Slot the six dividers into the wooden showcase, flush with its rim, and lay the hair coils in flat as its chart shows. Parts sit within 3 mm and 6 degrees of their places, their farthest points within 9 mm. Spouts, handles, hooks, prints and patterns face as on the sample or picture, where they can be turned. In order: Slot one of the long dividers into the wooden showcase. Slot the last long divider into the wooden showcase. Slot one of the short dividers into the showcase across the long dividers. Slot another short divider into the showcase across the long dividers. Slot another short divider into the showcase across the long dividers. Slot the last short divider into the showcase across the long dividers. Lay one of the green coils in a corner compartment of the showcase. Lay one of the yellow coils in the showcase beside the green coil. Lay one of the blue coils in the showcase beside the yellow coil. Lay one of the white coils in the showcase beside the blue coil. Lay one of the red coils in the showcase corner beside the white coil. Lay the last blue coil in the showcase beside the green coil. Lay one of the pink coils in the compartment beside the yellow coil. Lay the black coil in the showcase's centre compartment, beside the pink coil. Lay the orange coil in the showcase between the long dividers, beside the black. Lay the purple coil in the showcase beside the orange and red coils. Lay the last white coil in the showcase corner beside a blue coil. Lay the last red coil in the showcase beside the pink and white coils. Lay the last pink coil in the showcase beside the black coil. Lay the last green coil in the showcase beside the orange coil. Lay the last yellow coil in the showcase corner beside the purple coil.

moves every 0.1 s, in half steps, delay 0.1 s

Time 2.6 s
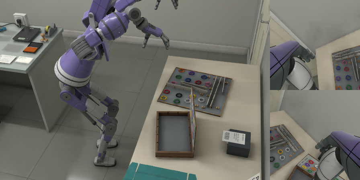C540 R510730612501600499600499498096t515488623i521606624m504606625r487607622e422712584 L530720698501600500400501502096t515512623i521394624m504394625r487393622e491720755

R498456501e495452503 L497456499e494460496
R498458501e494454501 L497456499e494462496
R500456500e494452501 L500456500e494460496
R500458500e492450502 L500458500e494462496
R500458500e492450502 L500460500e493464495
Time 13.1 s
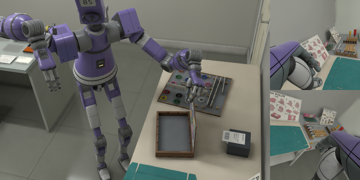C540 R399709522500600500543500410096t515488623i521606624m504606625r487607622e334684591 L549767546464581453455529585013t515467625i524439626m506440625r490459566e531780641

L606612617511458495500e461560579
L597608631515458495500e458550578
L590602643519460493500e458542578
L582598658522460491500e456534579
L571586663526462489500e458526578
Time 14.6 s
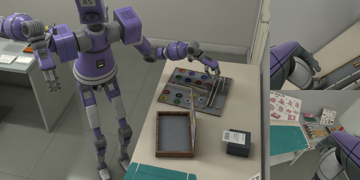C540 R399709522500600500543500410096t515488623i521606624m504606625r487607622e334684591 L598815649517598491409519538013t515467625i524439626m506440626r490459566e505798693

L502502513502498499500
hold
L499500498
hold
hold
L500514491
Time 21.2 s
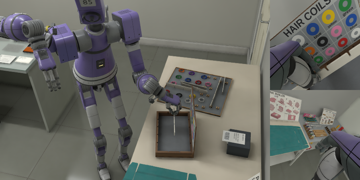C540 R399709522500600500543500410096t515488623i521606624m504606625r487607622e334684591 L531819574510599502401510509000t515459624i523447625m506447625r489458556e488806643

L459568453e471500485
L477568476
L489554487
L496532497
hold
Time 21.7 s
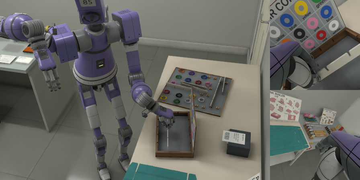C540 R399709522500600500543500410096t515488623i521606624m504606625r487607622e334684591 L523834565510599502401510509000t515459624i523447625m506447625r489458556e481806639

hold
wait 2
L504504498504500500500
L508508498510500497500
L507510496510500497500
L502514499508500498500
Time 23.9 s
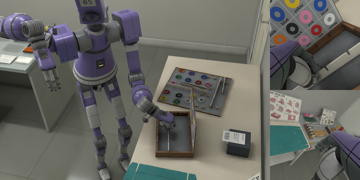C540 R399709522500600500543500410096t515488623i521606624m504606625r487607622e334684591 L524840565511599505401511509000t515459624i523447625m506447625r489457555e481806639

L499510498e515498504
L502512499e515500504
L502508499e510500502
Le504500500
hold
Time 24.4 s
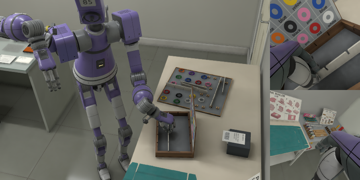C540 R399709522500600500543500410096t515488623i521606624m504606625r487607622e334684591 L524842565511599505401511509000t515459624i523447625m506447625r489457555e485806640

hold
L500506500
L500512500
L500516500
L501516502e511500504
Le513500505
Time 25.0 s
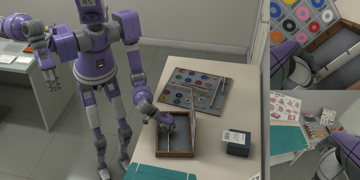C540 R399709522500600500543500410096t515488623i521606624m504606625r487607622e334684591 L524843565512599505401511509000t514459624i523447625m506447625r489457555e485806640

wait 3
Lt502487495i499508497m500506497
L501510502t501496499i500503499m500502499
L501508502t500501500i500499500m500499500
L501506502t500501500
L501502502t500502500i499498500m500498500
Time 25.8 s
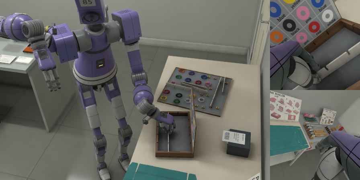C540 R399710522500600500543500410096t515488623i521606624m504606625r487607622e334684591 L524843565512599505401511509000t515461624i524446626m506446625r489457555e486806640

L501494502t500502500i499498500m500498500
L501476502t500505500i500494500m500495500r500501502
L503458510m500495500r500501505
L511446532
L521448561r500501505
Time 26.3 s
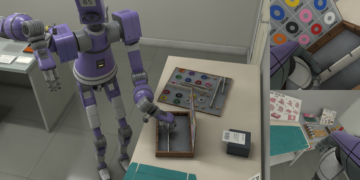C540 R399709522500600500543500410096t515488623i521606624m504606625r487607622e334684591 L524839566511599505401511509010t515466624i523440625m506441625r489458558e487806640

L529466586r501501505
L535486603
L539498608r500501503e521506599
L546500607r500501502e525498601
L555502602e524492600
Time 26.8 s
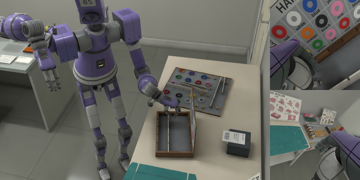C540 R399709522500600500543500410096t515488623i521606624m504606625r487607622e334684591 L533831588511599505401511510012t515467624i524439626m506439625r490459565e492808660

L559502598500502500500e523484598
L567500596500506500500
L572500592499510503500
L575500586499510503500
L578500582498510501500
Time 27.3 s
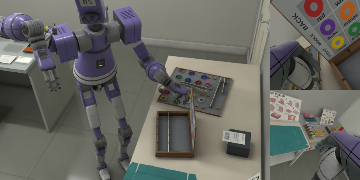C540 R399709522500600500543500410096t515488623i521606624m504606625r487607622e334684591 L549831613510599504401510514012t515467624i524439626m506439625r490460566e498803686

L583500579498510501500
L589500577498510501500e529454564
L594500570498512501500e534452552
L596500564498514501500e538452541
L598500555499514503500e543454528
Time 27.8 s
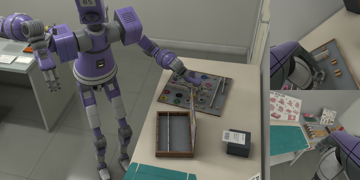C540 R399709522500600500543500410096t515488623i521606624m504606625r487607622e334684591 L572831633509600501403508524013t515467624i524439626m506439625r490460566e506792704

L602502548499514503500e550454516
L606502544496514502500
L601508542496514502500
L580520532498512501500
L555532522498510501500
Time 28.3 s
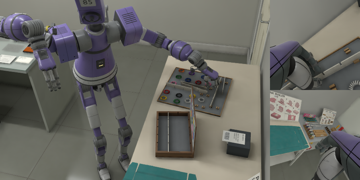C540 R399709522500600500543500410096t515488623i521606624m504606625r487607622e334684591 L600832645506600498407506536013t515467624i524439626m506439625r490460566e519780707

L527526509
L508510503500502500500
hold
hold
hold
hold
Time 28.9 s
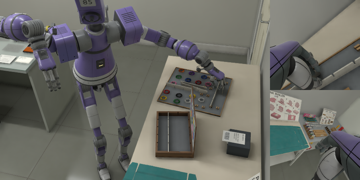C540 R399709522500600500543500410096t515488623i521606624m504606625r487607622e334684591 L607836648505600497409506541013t515467624i524439626m506439625r490460566e524777704

L498510501
L496520502
L498526501
L500526500
L500522500
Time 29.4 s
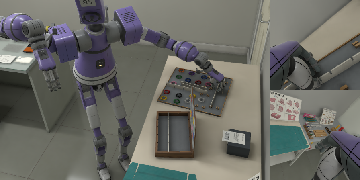C540 R399709522500600500543500410096t515488623i521606624m504606625r487607622e334684591 L607841648505600497409506541013t515467624i524439626m506439625r490460566e523779704

L500518500t500497500i500503500m500502500
L500514500t500495500i500505500m500504500
L500508500i500506500m500504500
Lt500495500i500506500m500504500
Lt500496500i500506500m500504500
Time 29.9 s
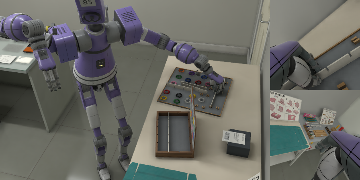C540 R399709522500600500543500410096t515488623i521606624m504606625r487607622e334684591 L607844648505600497409506541004t515462624i524444626m506443625r490460566e523780702

Lm500504500
Lt500501500i500501499m500505500
L500496500t501493498i499505498m500501499
L500490500t502484494i498507497m499503497r500500498
L500478500t502477491i497510496m499506496r500500497
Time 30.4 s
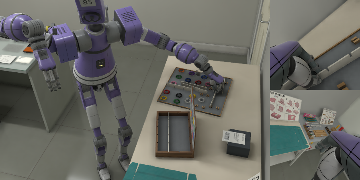C540 R399709522500600500543500410096t515488623i521606624m504606625r487607622e334684591 L607844648505600497409506541000t515462625i524447626m506447625r490460566e523780702

L500468500t502478491i497511496m499508496
L500458500t502480492r500500497
L500454500t503480492r500500497
L500470500
L499488498r500500497
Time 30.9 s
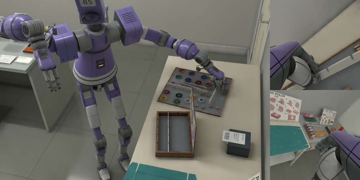C540 R399709522500600500543500410096t515488623i521606624m504606625r487607622e334684591 L607834648506600497409506541000t514460624i524448626m506446625r490460561e523777705

hold
L500500500
Lr500499498
hold
L493490499
L479472497r500499499
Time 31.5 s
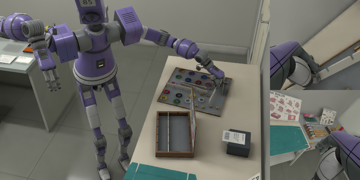C540 R399709522500600500543500410096t515488623i521606624m504606625r487607622e334684591 L607834648505600497409506541000t514460624i524448626m506446625r490459557e524777705

L452464492
L421474489
L403486488r500499499
L394494487
L394500483
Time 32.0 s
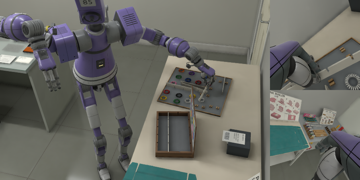C540 R399709522500600500543500410096t515488623i521606624m504606625r487607622e334684591 L589827646506600497409506541000t514460624i524448626m506446625r490457556e515779712

L393502477
L397502466e450522507
L400500455500498500500e458526496
L407500445500494500500
L412502434500490500500
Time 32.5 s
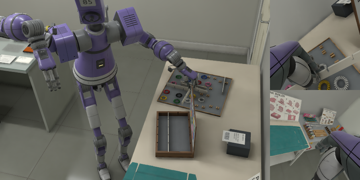C540 R399709522500600500543500410096t515488623i521606624m504606625r487607622e334684591 L562827639507600497408507539000t514460624i524448626m506446625r490457556e500785716

L421500425498488501500
L428500417498488501500
L438500410500488500500
L449500405500488500500
L461502401498488501500
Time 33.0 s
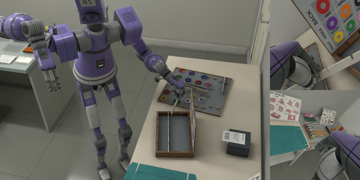C540 R399709522500600500543500410096t515488623i521606624m504606625r487607622e334684591 L542827618507600497405508529000t514460624i524448626m506446625r490457556e494799699

L470502399498486501500e503534387
L482500395500486500500
L494498392499486498500
L503500392497484499500
L509500391497484499500
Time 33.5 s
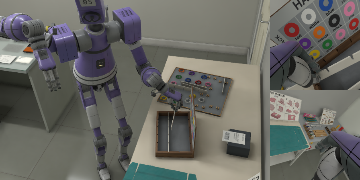C540 R399709522500600500543500410096t515488623i521606624m504606625r487607622e334684591 L536827590508600497402509516000t514460624i524448626m506446625r490457556e494808669

L513504394499484498500
L513512400499486498500e504478398
L511522421497488499500e502480423
L507534450497490499500e505486455
L503532474e506492481
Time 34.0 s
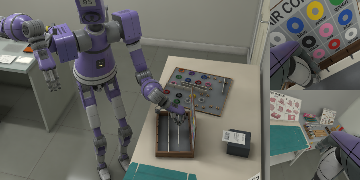C540 R399710521500600500543500410096t515488623i521606624m504606625r487607622e334684591 L539831566509600498400509503000t514460624i524448626m506446625r490457556e493804641

L503516492e507496496
hold
L499502503500500500500
Li497511495m500509495
L498502501502498499500
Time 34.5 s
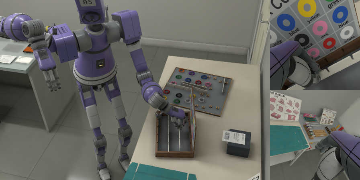C540 R399709522500600500543500410096t515488623i521606624m504606625r487607622e334684591 L539834564510599498400510501000t514460624i524448626m506446625r490457556e494803638

L499506503506498499500
L499510503510498497500
L500514500511498499500
L499514498
L499510498504500500500
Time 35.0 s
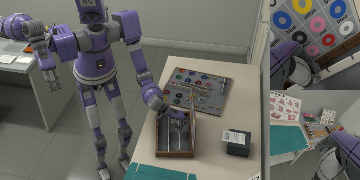C540 R399709522500600500543500410096t515488623i521606624m504606625r487607622e334684591 L539836564511599504401511500000t514460624i524448626m507446625r490457556e494802636

L497506499
hold
hold
hold
L502496499501498502500
L502492499503496501500
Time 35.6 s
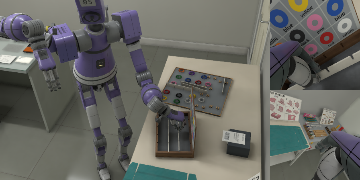C540 R399709522500600500543500410096t515488623i521606624m504606625r487607622e334684591 L538837564511599505401511500000t514460624i524448626m507446625r490457556e493802636

L504496498504498500500
L502504499
L502506499503500501500
hold
hold
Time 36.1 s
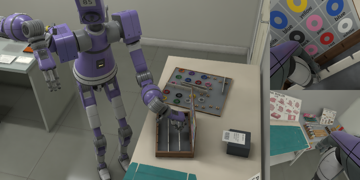C540 R399709522500600500543500410096t515488623i521606624m504606625r487607622e334684591 L539837564510599508401510499000t514460624i524448626m507446625r490457556e494801634

L498502501
L498504501497500499500
L498504501
L498506501496500500500
L498508501
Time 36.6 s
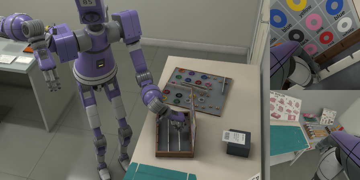C540 R399709522500600500543500410096t515488623i521606624m504606625r487607622e334684591 L539838564510599507401511499000t514460624i524448626m507446625r490457556e493802634

L501508502496500500500
L501508497
L500506496498500501500
L499506494
L501508497
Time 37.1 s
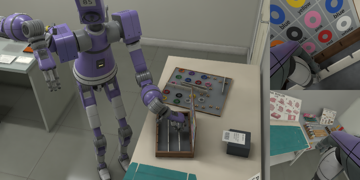C540 R399709522500600500543500410096t515488623i521606624m504606625r487607622e334684591 L539840564510599504401510498000t514460624i524448626m507446625r490457556e493802635

L499510498e508500503
L497510499e512500505
hold
hold
Lt505480492i498510496
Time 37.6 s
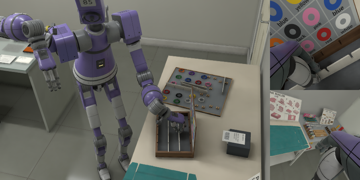C540 R399709522500600500543500410096t515488623i521606624m504606625r487607622e334684591 L539841564510599504401510498000t514460624i524448626m507446625r490457556e494802636

hold
L499502498
L499508498
L499514498
L499518498
L499518498e508498503
Le511498504
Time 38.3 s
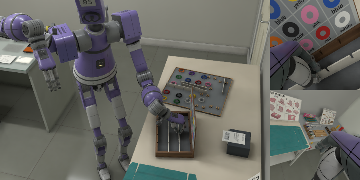C540 R399709522500600500543500410096t515488623i521606624m504606625r487607622e334684591 L539843564510599504401510498000t515460624i525448625m507446624r490457556e494802636

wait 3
Lt504484494i497507497m499507497
L498512501t501495498i499503499m500502499
L498510501t500501500i500499500m500499500
L500506500t500501500m500499500
L500502500t500502500i500498500m500498500
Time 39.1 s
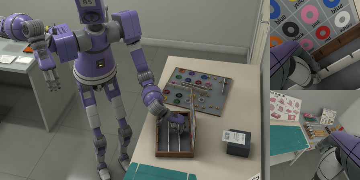C540 R399710522500600500543500410096t515488623i521606624m504606625r487607622e334684591 L539843564510599504401510498000t514461624i525447626m507445625r490457556e496802636

L500494500t500502500i500498500m500498500
L498478501t500506500i501492500m500495500r500501502
L498456501500504500500t501505500i499493499m500495500r500501505
L500438504500516500500i499495500m500497501r500503506
L501428506500528500500r500502506
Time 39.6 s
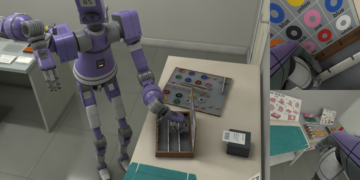C540 R399709522500600500543500410096t515488623i521606624m504606625r487607622e334684591 L538839564510599504401510500011t514466624i525440625m507440625r490458558e496802637

L502418508500536500500r500501505
L503414510501540502500r500500504
L501416515501540502500e545488529
L502420523501538502500
L506428539499538503500
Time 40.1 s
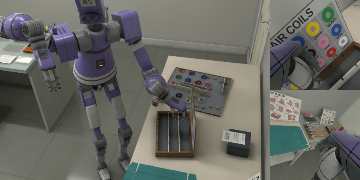C540 R399709522500600500543500410096t515488623i521606624m504606625r487607622e334684591 L539817566510599501405510531013t515467624i524439626m507439626r490460566e505801643

L506440557499540503500
L507460573499540503500
L508482581501538502500
L508494585500538500500
L507498588500540500500
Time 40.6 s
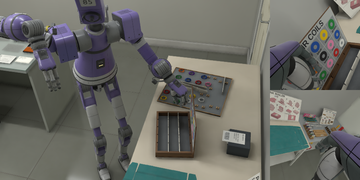C540 R399709522500600500543500410096t515488623i521606624m504606625r487607622e334684591 L541804581508600497422508562013t515467624i524439626m507439626r490460566e514799662

L508500581501538502500
L507502574501538502500
L507502568501538502500
L505500564501540502500
L506500562501538502500
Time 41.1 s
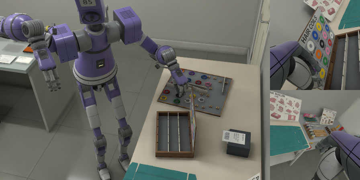C540 R399709522500600500543500410096t515488623i521606624m504606625r487607622e334684591 L543804602506600494449508586013t515467624i524439626m507439626r490460566e516793691

L507500564501538502500
L506500562501538502500
L506502562501540502500
L508502561501538502500
L507500564501540502500e486482531
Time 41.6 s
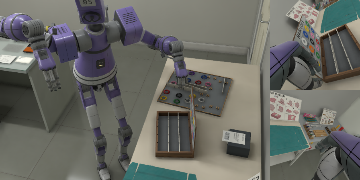C540 R399709522500600500543500410096t515488623i521606624m504606625r487607622e334684591 L545804619503600493482507598013t515467624i524439626m507439626r490460566e512784709

L505500564501540502500
L507500568501536502500
L508500585501528502500
L511504604503522501500
L510514611502520499500
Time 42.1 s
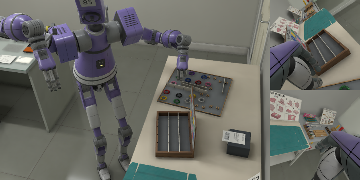C540 R399709522500600500543500410096t515488623i521606624m504606625r487607622e334684591 L547804637500600493514507599013t515467624i524439626m507439626r490460566e508780717

L510528607502518499500
L507558588503518501500
L507588564503518501500
L503606538503518501500
L501608520502518499500
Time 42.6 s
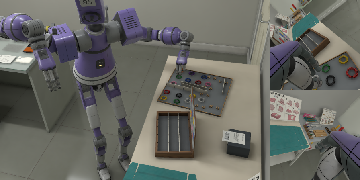C540 R399709522500600500543500410096t515488623i521606624m504606625r487607622e334684591 L549815662498600493531507595013t515467624i524439626m507439626r490460566e499779722

L501596511502516499500
L501574506502512499500
L502540504
L500512500
hold
